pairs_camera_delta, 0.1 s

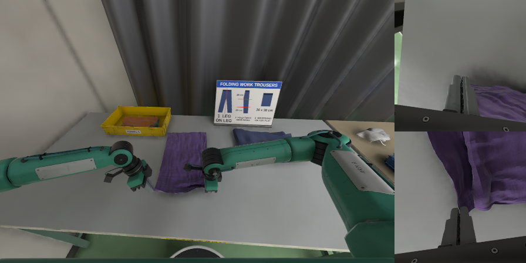R 52 251 604, 0 72 69, -3 -69 72, 2. L -196 244 566, 31 81 50, -18 -46 87, 2. Base. Head 0 42. Camera 630, 0 -74 -67

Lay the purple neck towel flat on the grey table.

R: position x=-1 y=-4 z=-11 rotation rx=-0.6 ry=+0.2 rz=+0.2 grip=+2 | L: position x=-2 y=-4 z=-3 rotation rx=+0.9 ry=+1.0 rz=+0.5 grip=+3 | base forward=+0 left=+0 turn_left=+0.0
